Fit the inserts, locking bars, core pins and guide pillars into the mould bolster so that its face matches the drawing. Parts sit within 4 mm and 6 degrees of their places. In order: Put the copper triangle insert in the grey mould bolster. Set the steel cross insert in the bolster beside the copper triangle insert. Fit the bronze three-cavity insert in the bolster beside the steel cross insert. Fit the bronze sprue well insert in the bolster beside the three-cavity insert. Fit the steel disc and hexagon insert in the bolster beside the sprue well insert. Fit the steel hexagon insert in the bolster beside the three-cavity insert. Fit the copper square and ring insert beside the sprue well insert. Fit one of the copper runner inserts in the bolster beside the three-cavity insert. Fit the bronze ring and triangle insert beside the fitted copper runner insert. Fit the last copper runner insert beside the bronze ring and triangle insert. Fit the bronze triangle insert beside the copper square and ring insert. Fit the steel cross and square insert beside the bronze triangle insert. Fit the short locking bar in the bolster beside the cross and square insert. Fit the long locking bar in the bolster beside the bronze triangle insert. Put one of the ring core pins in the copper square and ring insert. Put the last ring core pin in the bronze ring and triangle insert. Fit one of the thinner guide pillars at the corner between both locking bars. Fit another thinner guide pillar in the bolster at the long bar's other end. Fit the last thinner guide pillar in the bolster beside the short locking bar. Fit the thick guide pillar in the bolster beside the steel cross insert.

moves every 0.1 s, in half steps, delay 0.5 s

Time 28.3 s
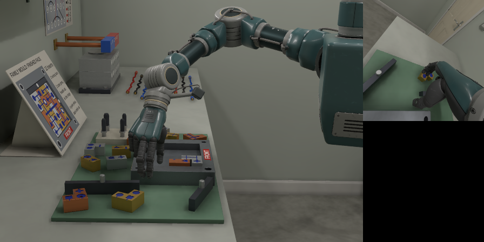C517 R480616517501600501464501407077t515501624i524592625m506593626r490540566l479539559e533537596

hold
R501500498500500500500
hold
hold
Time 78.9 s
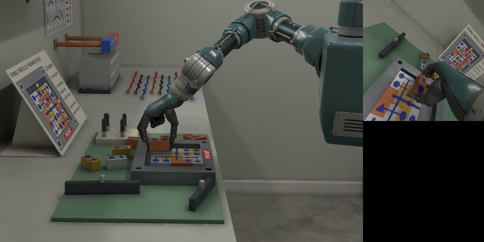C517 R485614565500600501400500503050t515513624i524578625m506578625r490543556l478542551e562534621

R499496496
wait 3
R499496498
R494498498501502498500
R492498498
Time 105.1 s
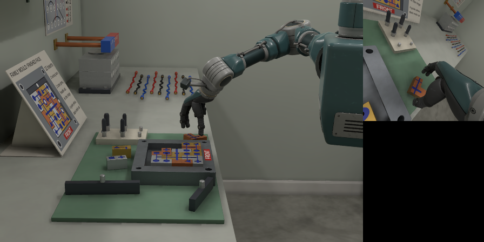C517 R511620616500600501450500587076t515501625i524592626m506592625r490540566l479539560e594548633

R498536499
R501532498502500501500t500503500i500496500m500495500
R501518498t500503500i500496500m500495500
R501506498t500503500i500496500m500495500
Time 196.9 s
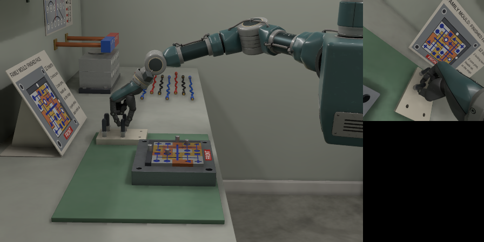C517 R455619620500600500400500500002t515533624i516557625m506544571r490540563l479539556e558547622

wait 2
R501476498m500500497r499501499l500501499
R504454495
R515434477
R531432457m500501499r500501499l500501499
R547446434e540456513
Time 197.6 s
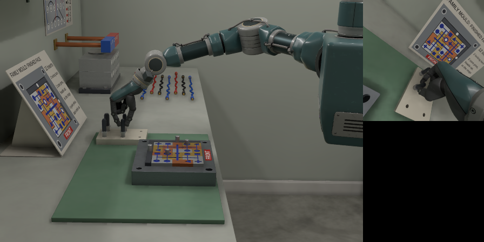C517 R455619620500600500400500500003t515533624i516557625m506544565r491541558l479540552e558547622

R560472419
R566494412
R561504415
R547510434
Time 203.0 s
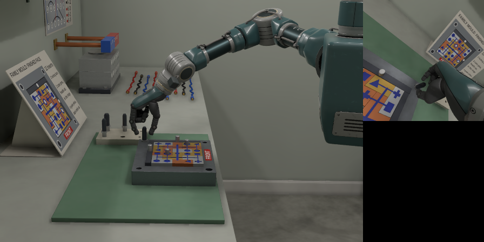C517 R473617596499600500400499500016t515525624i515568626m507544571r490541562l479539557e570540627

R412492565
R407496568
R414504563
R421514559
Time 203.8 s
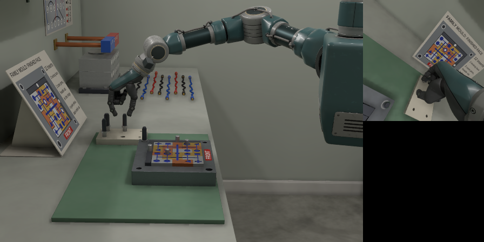C517 R453607611501600500400501500016t515525624i515568626m507543574r490541566l479539559e558539620

hold
R503498497500500500500
hold
hold
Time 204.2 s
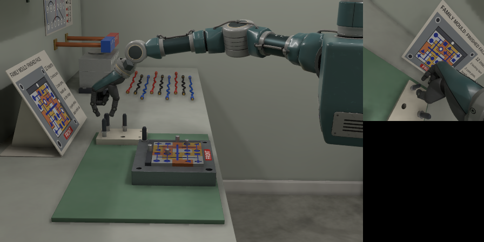C517 R440613621501600500400501500016t515525624i515568626m507543574r490541566l479539559e544550611

hold
hold
R501518496t500504500i500495500
R502534494
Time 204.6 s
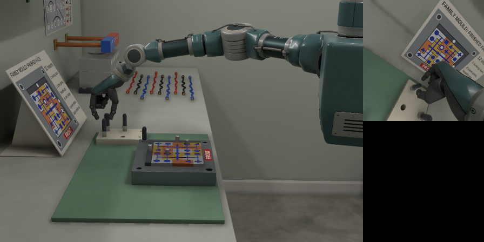C517 R440614621501600500400501500016t515525624i515568626m507543574r490541566l479539559e544550611

R502530494t500504500i500494500
R501508496t499504500i500494500
Ri500494500e495498495
Rt500504500i501494500
Rt500504500i501494500
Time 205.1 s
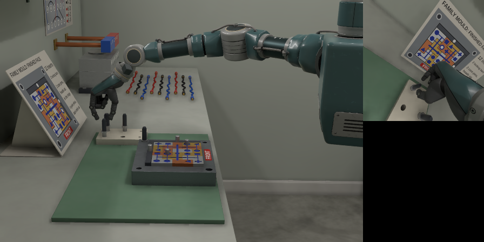C517 R440615621501600500400501500015t515526624i515568626m507543574r490541566l479539559e544551611

Rt500501500i500497500
Rt501504499i501494498m500500499r500500499
Rt501509497i502490496m500500497r500500497l501501498
Rt501512496i502489495
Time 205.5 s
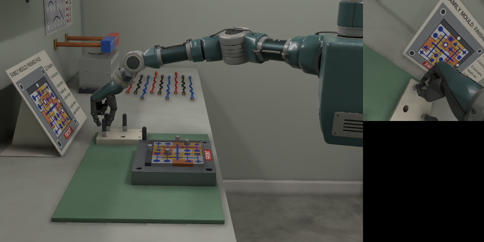C517 R439619621501600500400501500006t515531624i515560626m507543574r490541566l479539559e543552610

R503498497m500500497r500500497l501501497
Rt501513496i502489496m500500497r500500497
Rt501512497m500500497l500500498
Ri502488496m500500497r500500497l500500498
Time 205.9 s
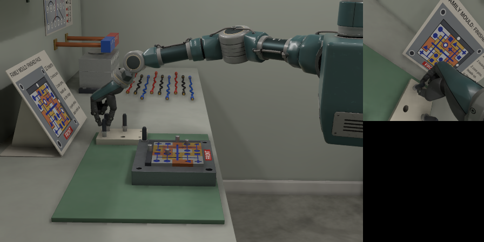C517 R439619621501600500400501500004t515531625i516557626m507543574r490541566l479539559e543552610

hold
R503494497m500500497r499500497l500501498
R503474497
R504452493m500500497r500501497l500501498
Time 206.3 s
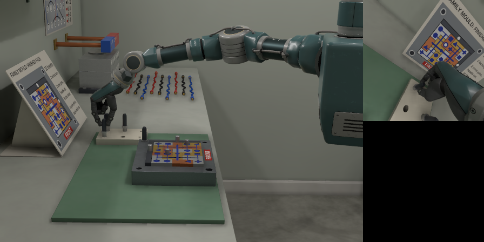C517 R439619621501600500400501500003t515533624i517557625m507544570r490541562l479540556e543552610

R514430471
R527428441m500501498r500501498l500501498
R539446413e536440520
R546474394e529448514
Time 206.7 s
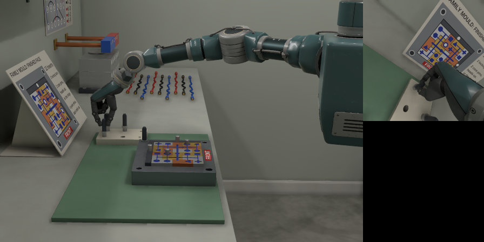C517 R439619621501600500400501500003t515533624i516557626m507544567r490541560l479540554e543552610

R548492387m500501499r500501499e521458508
R548498385e514464502
R548500385e505468495
R548500385e498474491
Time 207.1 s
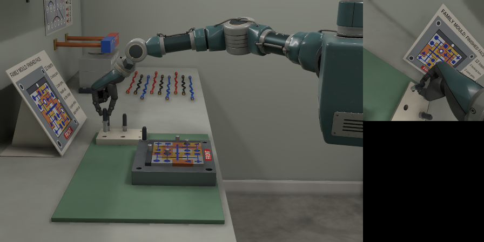C517 R442607615500600500400500500003t515533624i516557626m507544564r490542557l478541552e547544614

R548498385e493476488
R548498385e486478482
R548500387e481482478
R548502387e474486474
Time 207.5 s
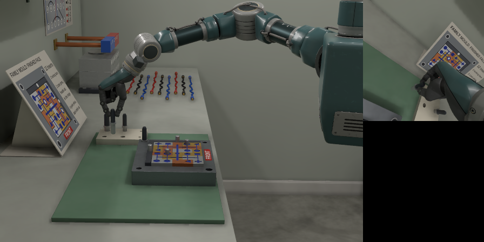C517 R451604594500600500400500500003t515533624i516557626m507545563r490542556l478542551e553534616

R545502388e469490471
R544506394e466492466
R535514418500500500500
R523518446
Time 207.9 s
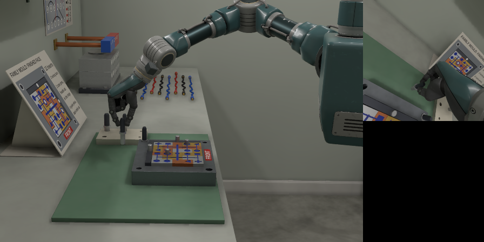C517 R460603571500600500400500500003t515533624i516557626m507546563r490542556l478542551e552528613

R511514474
Rt502512496
hold
hold
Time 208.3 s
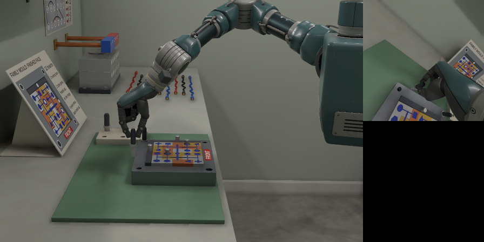C517 R470605546500600500400500500003t515533624i516557626m507546563r490542556l478542551e544525605

hold
hold
hold
R501500498
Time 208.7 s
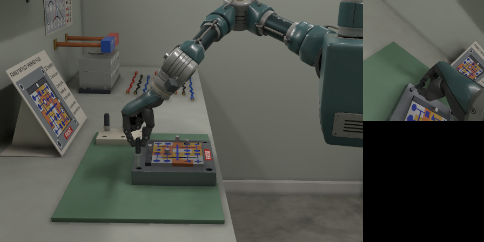C517 R472607541499600500400499500003t515533624i516557626m507546563r490542556l478542551e542526604

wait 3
R503500497
R504504499499500502500
R506508500
R504510499
R503510497
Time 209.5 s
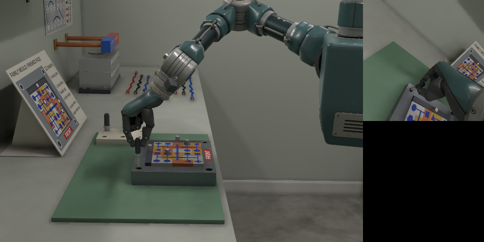C517 R472607541500600500400500500003t515533624i516557626m507546563r490542556l478542551e542526604

R501510496
R501510498
R501512498
R502512499
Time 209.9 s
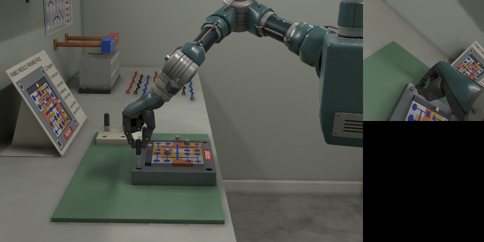C517 R473609542499600499400499500003t515533624i516557626m507546563r490542556l478542551e543527605

R502510499
R501510498
R501510496
R501512496
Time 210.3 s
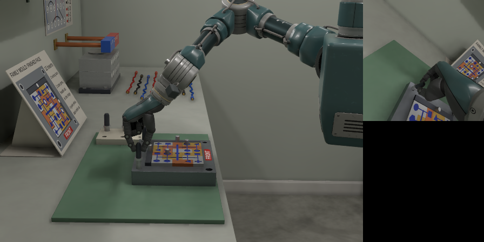C517 R472611542499600500400499500003t515533624i516557626m507546563r490542556l478542551e542529605

R503512497
R502510499e497500497
R502510499e497500497
R501506496e497502497
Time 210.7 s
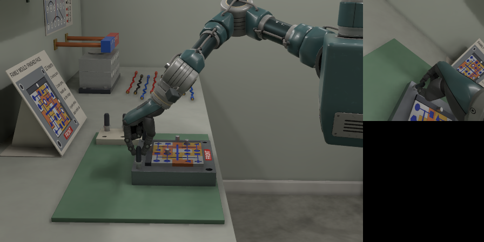C517 R472613542499600500400499500003t515533624i516557626m507546563r490542556l478542551e541530605

Re498506499
R501500498
hold
hold
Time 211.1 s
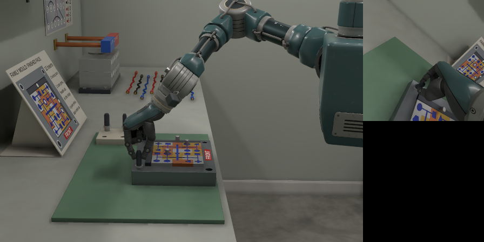C517 R473616542499600500400499500003t516533624i516557626m507546563r490542556l478542551e541531604

hold
Rt501506498i501494498
Rt500499500i500499500
Ri500501500
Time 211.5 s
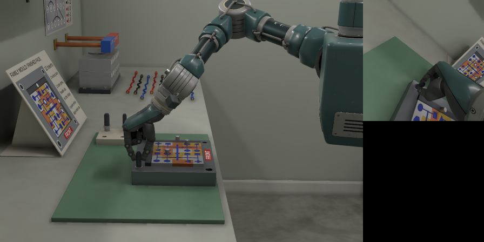C517 R473617542499600499400499500003t516533624i516557626m507546563r490542556l478542551e540532604

Rt500499500i500502500
Rt500499500i500503500
Rt500498500
Rt500492500i499509500m500498503r500500503l501498502
Rt500493500m500499504r500499504l501498503
Rt500496500m500499507r500498507l501498506
Rm500500504l500499505
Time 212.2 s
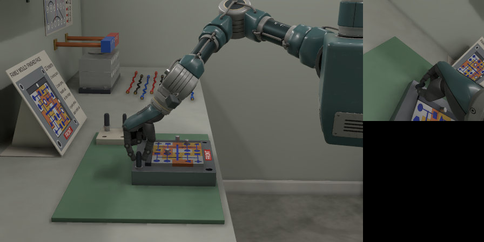C517 R473617542499600499400499500006t515531624i516558626m507546563r490542556l478542551e540532604

Rt500501500m500498505r500500504l500499503
Rm499499504r500500502l500500502
Rr500500502l500500502
hold
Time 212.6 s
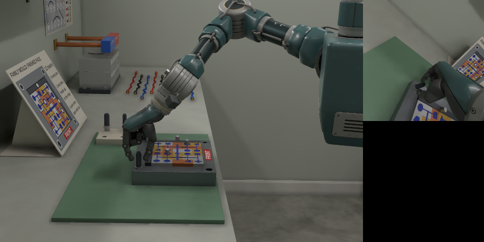C517 R473617542499600499400499500015t515525624i516565626m507544565r490542558l479540553e540532604

R503488497m500501502r500500502
R503466497
R498450514502504501500
R491448547502512501500
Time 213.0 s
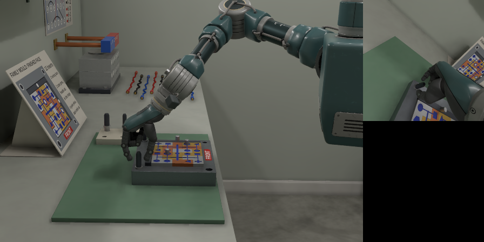C517 R473617542499600499400499500016t515525624i516568626m506543572r490541564l479539558e540532604

R486460581500518500500e543478533
R484478603500522500500
R481492613500524500500
R479500614501526498500e537510533
